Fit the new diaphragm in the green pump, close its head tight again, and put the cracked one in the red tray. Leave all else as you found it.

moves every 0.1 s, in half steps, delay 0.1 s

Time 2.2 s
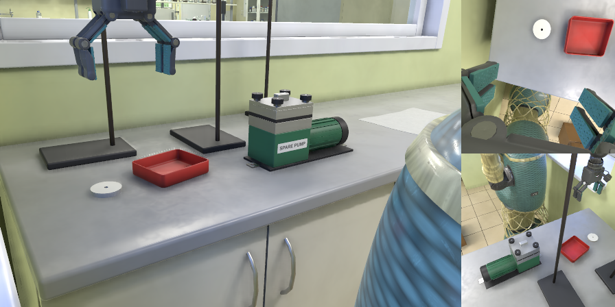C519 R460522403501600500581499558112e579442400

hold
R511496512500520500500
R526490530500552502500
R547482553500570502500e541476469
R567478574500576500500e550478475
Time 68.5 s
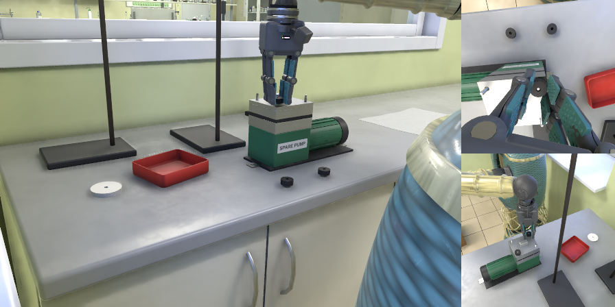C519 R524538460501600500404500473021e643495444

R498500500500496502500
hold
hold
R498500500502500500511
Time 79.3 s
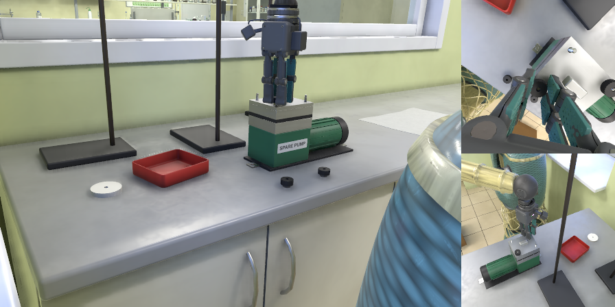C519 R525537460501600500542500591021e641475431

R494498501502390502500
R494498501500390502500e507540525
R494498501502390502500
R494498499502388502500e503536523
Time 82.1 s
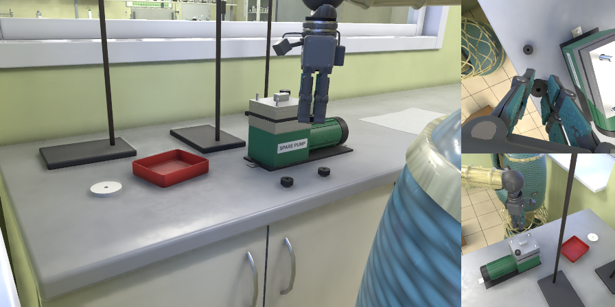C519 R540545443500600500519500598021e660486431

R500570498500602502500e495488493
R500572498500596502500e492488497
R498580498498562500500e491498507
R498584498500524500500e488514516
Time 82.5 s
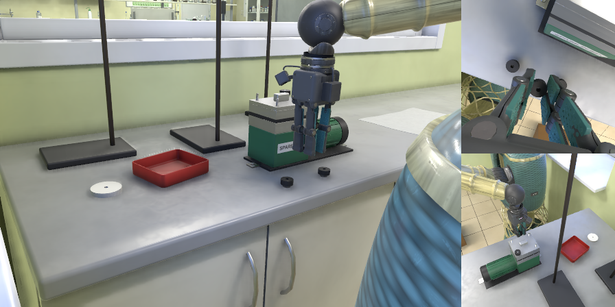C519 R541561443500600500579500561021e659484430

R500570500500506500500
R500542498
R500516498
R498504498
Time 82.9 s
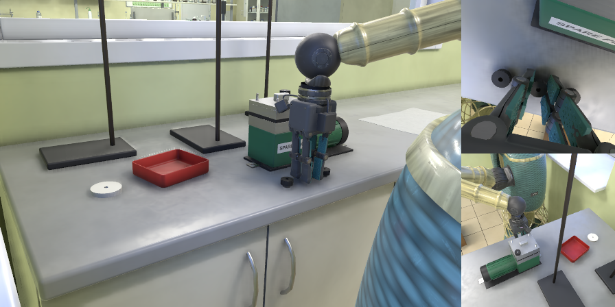C519 R540574443500600500582500557021e657486433

hold
hold
R500500500500500500513
hold
hold
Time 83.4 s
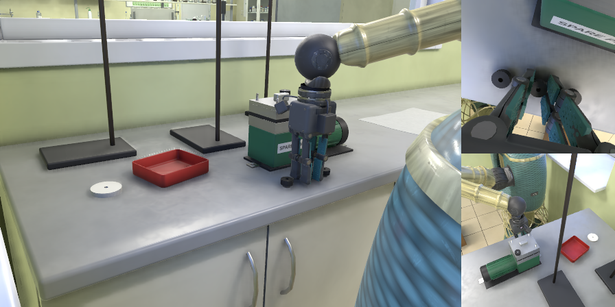C519 R540574443500600500582500557022e657486433

hold
R498494498
R500468500
R500436500500506500500e512486484
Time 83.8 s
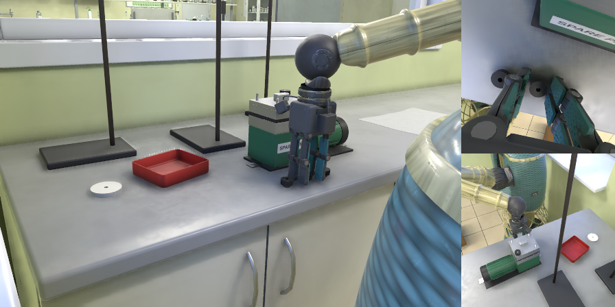C519 R540574443500600500582500557034e657486433

R500404500500536500500e510468471
R498386502500570500500e504444456
R498376502500596500500e498426443
R497378508498610500500e489420436
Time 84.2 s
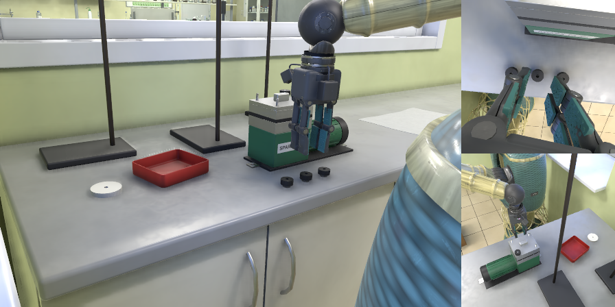C519 R541555443500600500594500533034e659479426

R494388531498614500500e474422438
R486406557498616500500e457426448
R480446586498614498500e438436467
R476484612500616498500e419448485
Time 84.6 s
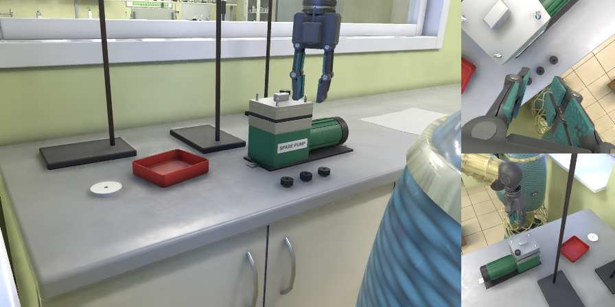C519 R539531449500600499587500452034e654462413

R475504626500616498500e408458495
R475508624502616500500e401464500
R477520606502614500500e401470500
R480534586502608500500e409478502
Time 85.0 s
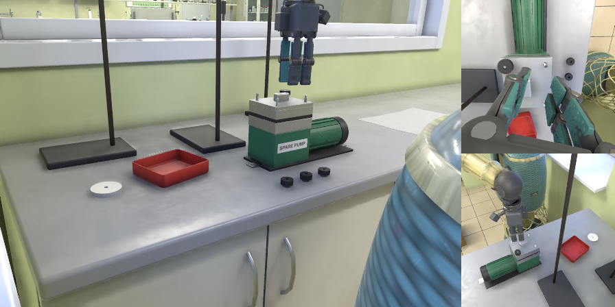C519 R534529474500600499519499402034e635452412

R489540551502572498500e441490502
R498536518502532498500
R502528500
R500520498502502500465
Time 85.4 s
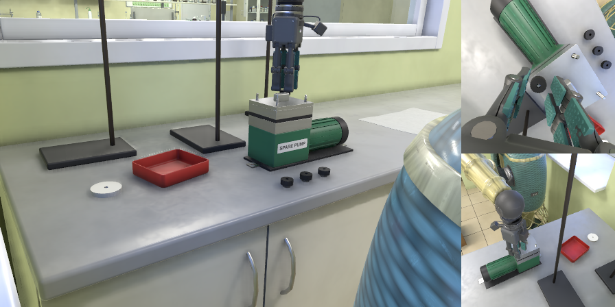C519 R531535486501600499465499406034e621450412

hold
hold
R500500498
hold
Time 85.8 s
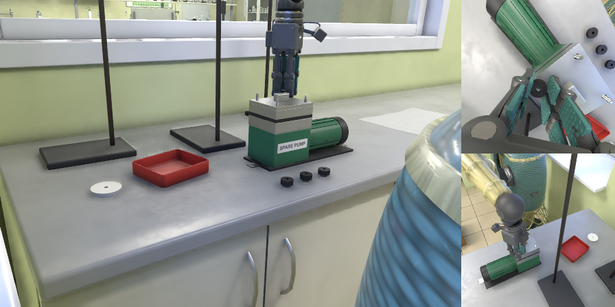C519 R531538486500600500464500407021e621450412

hold
R498500498500450500500e527522524
R498500498500400500500
R498500500500378502500e554554550
R498500500500380502500e550560549
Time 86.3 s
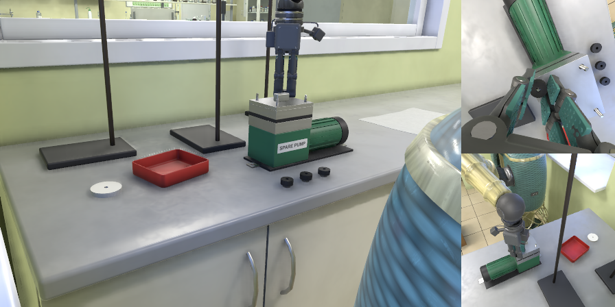C519 R531538486501600500499500400021e625454416

R498500500500382500500e542558546
R498498502500382500500
R498498502500384502500e531550539
R498498502500386500500e527552538
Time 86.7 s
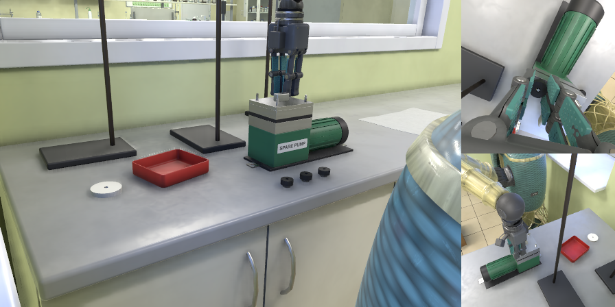C519 R531538486501600500576500436021e634465425

R498498502500388500500
R498498502500388500500e518542529
R498498502500390500500
R498498502500390502500e515540524
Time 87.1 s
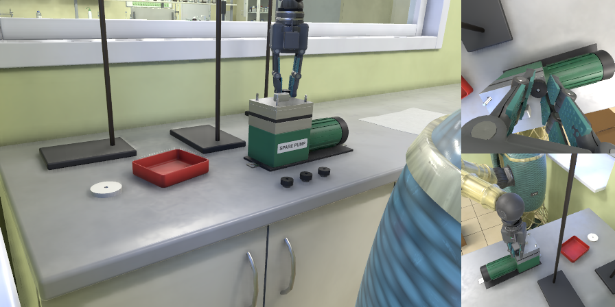C519 R531538486501600500599499514021e639475432

R498498502502390502500
R498498502502390502500e513540522
R496498501502390500500
R496498501502390500500e507534519
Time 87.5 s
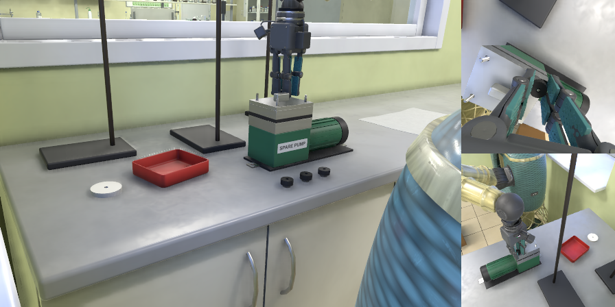C519 R532538486501600500558500581021e642482437

R496498501502390500500
R498498502502390500500e508532517
R498496500502390500500
R498496500502392500500e506528515
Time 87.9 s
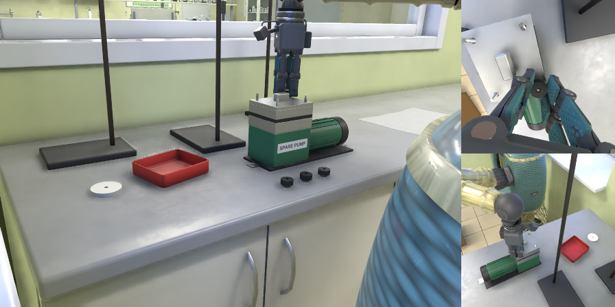C519 R532538486501600500480501598021e643489441

R498496500502394500500
R498496500500394500500e502526512
R498496500500396500500
R498496500502396500500e503524510
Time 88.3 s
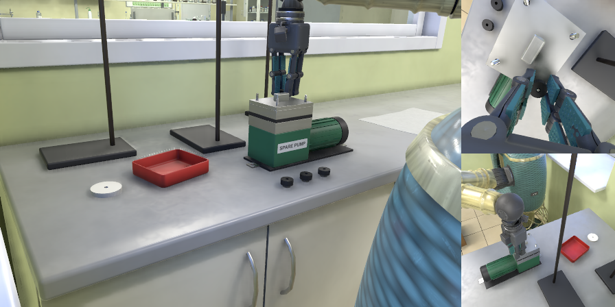C519 R531538486501600500416501554021e644494444

R498496500502396500500
R500496500500402500511
R500496500500434500500e501514506
R500498498500474500500
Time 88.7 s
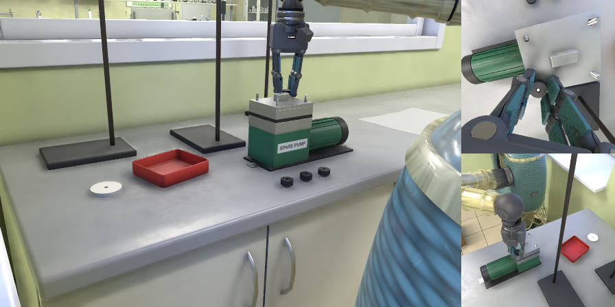C519 R531538486500600500402500481023e644498445

hold
R498496498500504500500
R498484500500528500500
R498472500500558500500
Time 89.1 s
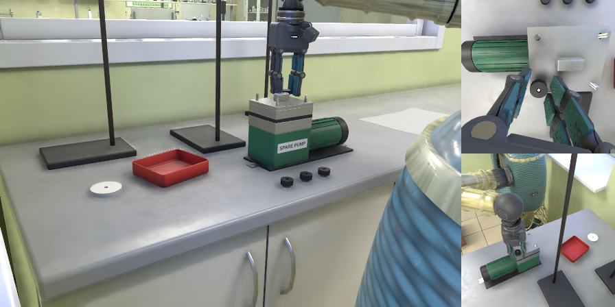C519 R531538486500600499404500471032e644500446

R498476498500584500500e497476490
R498490498500598500500e499480492
R500500500500604500500e499480490
R500502500500606500500
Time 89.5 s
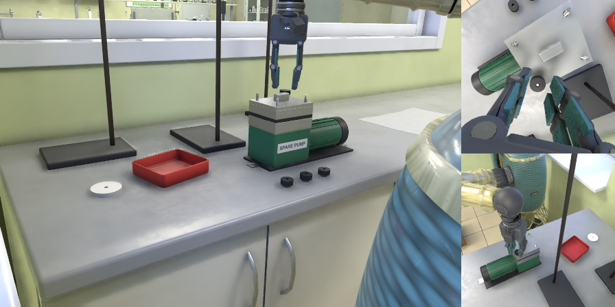C519 R531534486500600500404500527032e643495444

R498498498500606502500e500476486
R498498498500606502500
R498500498500604500500e496476487
R498500498500606500500
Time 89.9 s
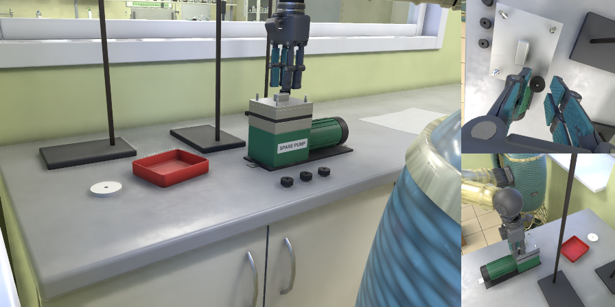C519 R531534486500600500453500588032e643489441

R498498500500606500500e496474485
R500498500500606500500
R500500498498606500500e494472483
R498498498500606502500
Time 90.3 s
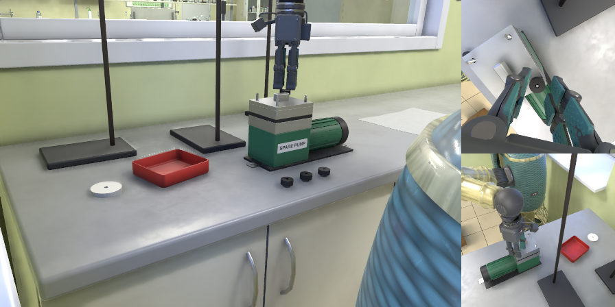C519 R531534486500600500529500596032e642483438

R498498498500606502500e493468481
R498498498500606500500
R500500500498610500500e487464478
R498500500500610500500
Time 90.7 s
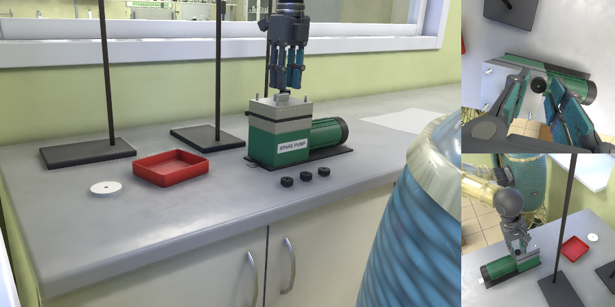C519 R531534486500600500589500545032e640476433

R500500500500610500500e483462473
R498498498500610500500
R498498498500612500500e480460469
R498498498500610500500
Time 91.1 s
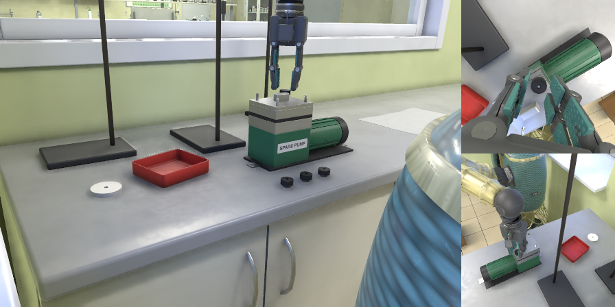C519 R531534486500600500593500465032e636467427

R500500500500612500500e473454464
R500506500500608500500
R500520498500592500500e472466472
R498524498500566500468e480480483
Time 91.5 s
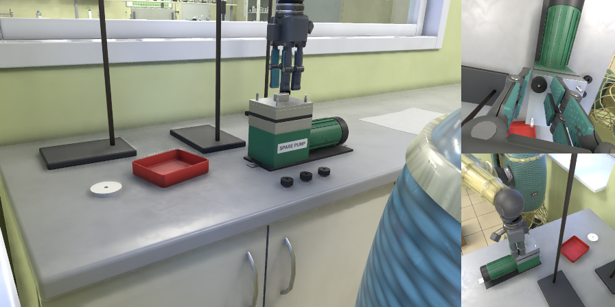C519 R531535486500600500538499407032e630458420

R500514500500532500500
hold
R500502500
R500502500502476500500
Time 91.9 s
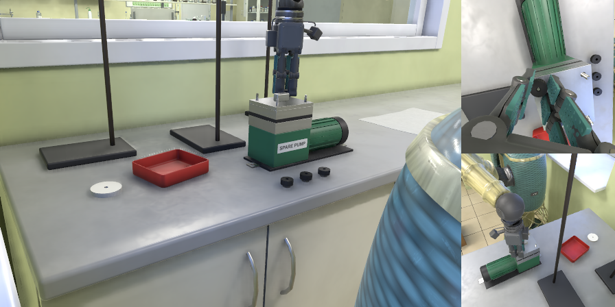C519 R531538486500600500507499400022e627455418

R500502500502430500500e527532526
R500500500500394500500
R500500500500384500500e539552542
R500500502500382500500
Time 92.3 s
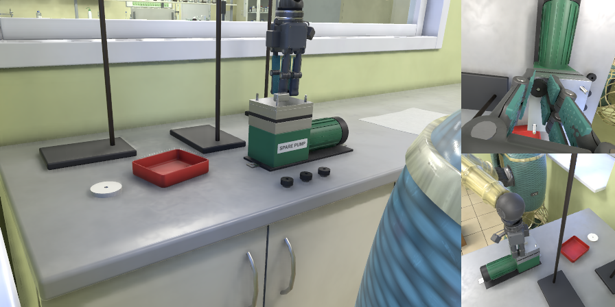C519 R531538486501600500549500413021e631460422

R498500502500382500500e531552539
R498500502500384500500
R498500502500388502500e524548532
R498500502500390502500
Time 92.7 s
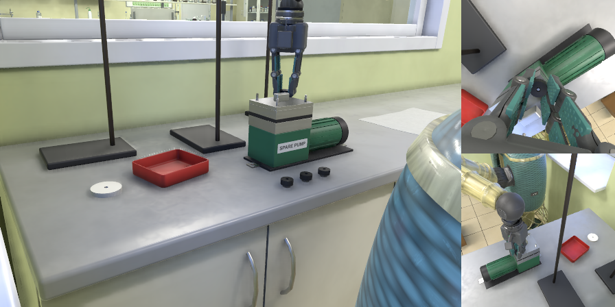C519 R531538486501600500598499481021e637470429

R497500504502390502500e518544527
R498500502502388502500
R498500502502388500500e513540524
R498500502502390500500
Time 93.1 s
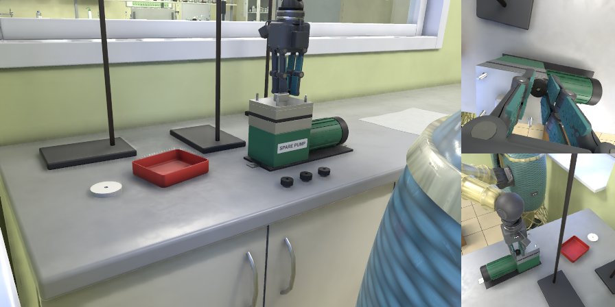C519 R532538486501600500581500559021e641479435

R496500501502388500500e509536521
R496498501502390500500
R496498501500390500500e508532517
R496498501502392500500
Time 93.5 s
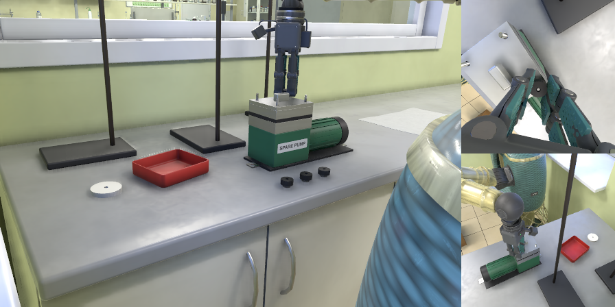C519 R532538486501600500513500599021e643486439

R496498499502392500500e506530515
R496498499500394500500
R498498500500394502500e504528515
R498498500500394502500
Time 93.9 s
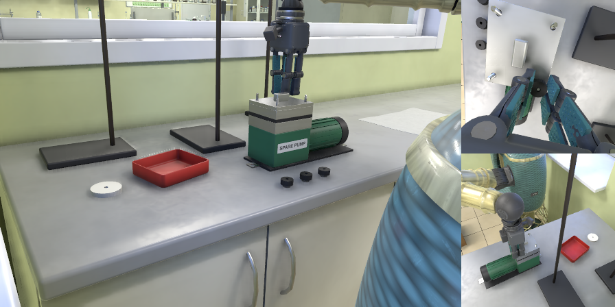C519 R532538486501600500439501580021e643492442

R498498500500394500500e504526513
R498498498502396500500
R498498498502394500500e503524510
R498498498500408500500
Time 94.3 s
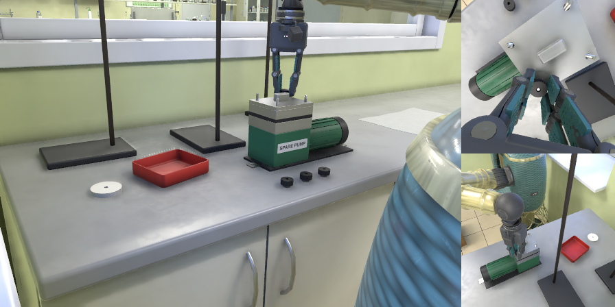C519 R531538486500600500401500513021e644497445

R500498498500448500500
hold
R500498498
hold
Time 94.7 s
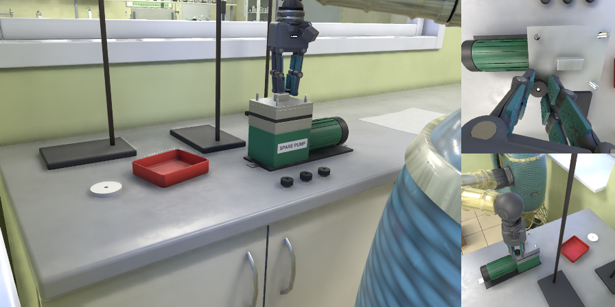C519 R531538486500600500405500470021e644499446

R500498498500500500511
hold
hold
R498500500
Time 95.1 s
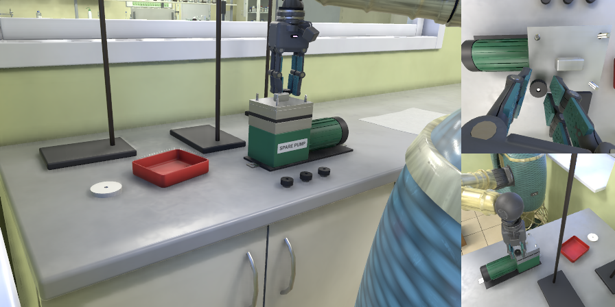C519 R531538486500600500405500470032e644499446

R498494500500510500500
R498480500500538500500
R498472498500566500500e493480493
R498482498500588500500e497482492
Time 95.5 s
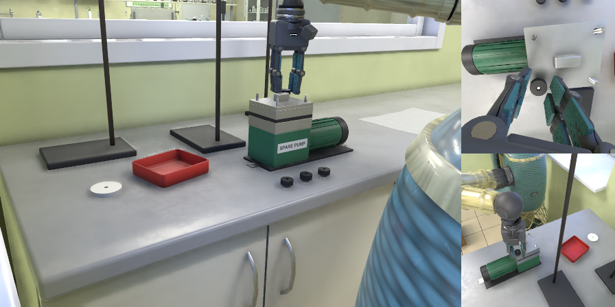C519 R531536486500600500402500482032e644497445

R498494500500600502500e499480490
R500500500500604502500
R500500498500606500500
R498498498498606500500e496476487
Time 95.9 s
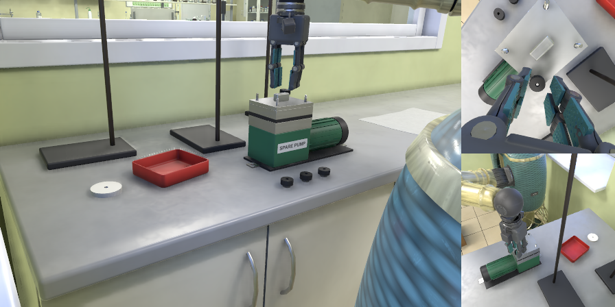C519 R531534487500600500414500551032e643493443

R498498498500606500500
R500500500500604500500e498478488
R500498498500604502500
R498500498500606502500
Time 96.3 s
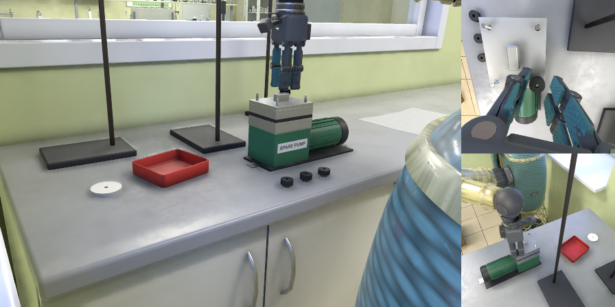C519 R531534486500600500476500597032e642487440

R498498498500606500500e492472485
R498498500500606500500
R498500500500606502500
R500500498498606502500e491468481
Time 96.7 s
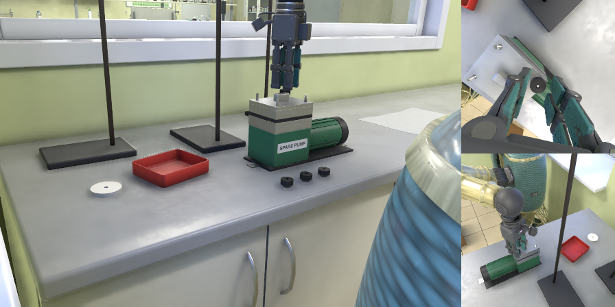C519 R531534486500600500553500585032e641481436

R498498498498608500500
R498498500500610500500e485464478
R498498498500610500500
R500498498500610500500e483462473
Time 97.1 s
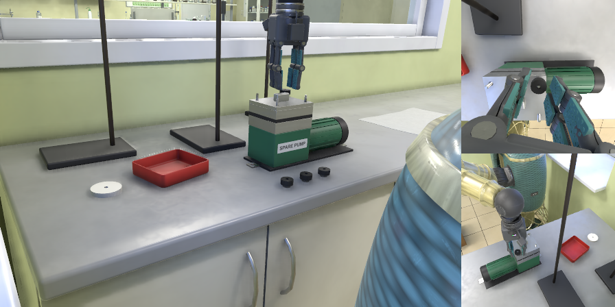C519 R531534486500600500598500520032e639473431

R498500500500612500500
R498500500500612500500e476458468
R500498498500612500500
R500500498500612500500e469454463
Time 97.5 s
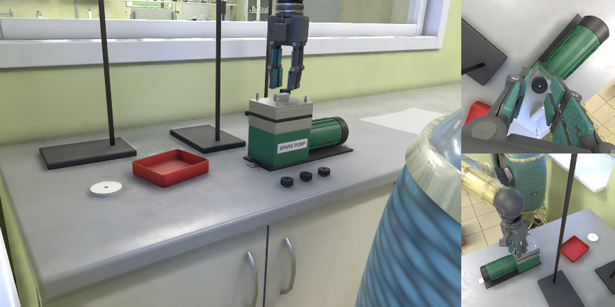C519 R531534486500600500580500441032e634464425

R498510498500604500500
R498524498500586500467e471470474
R500522500500556500500e482484485
R502512500
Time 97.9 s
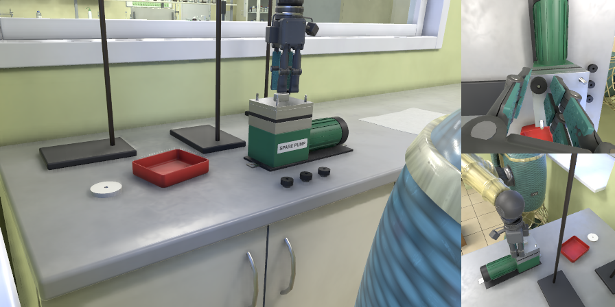C519 R531536486500600500518500402028e627455418

R500508500500504500500
R500508500500498500500
R498508500500464500500
R498506500500416500500e532540535
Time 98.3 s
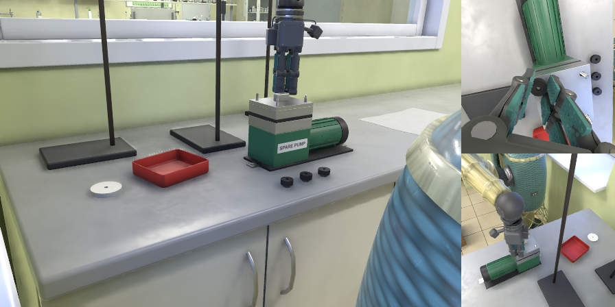C519 R531537486500600500508500400021e626454417

R498506500500388500500
R498506502500380500500e540556546
R498506502500382500500
R498506502498384500500e531554541
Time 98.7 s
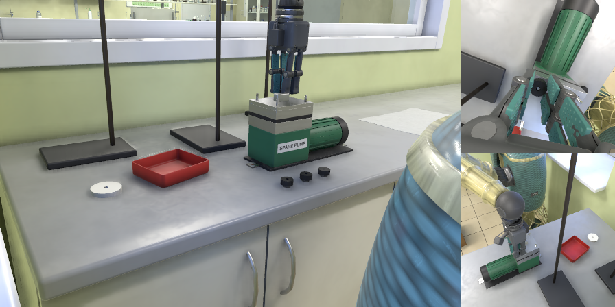C519 R531537486501600501572500430021e633463424

R498506502498384500500
R498506502500386500500e524550534
R498506502500388500500
R497504504500388500500e516546528
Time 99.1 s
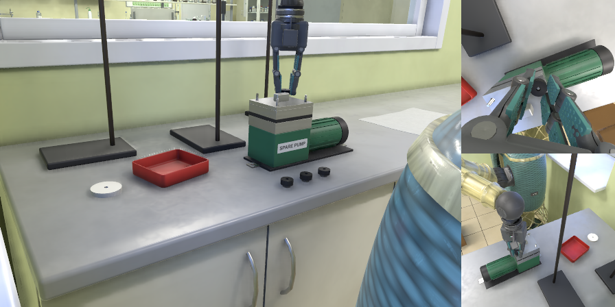C519 R531537486501600500600499506021e638473431

R495504503500388500500
R495504503500388500500e513540526
R496504501500388500500
R496504501500390502500e511538522
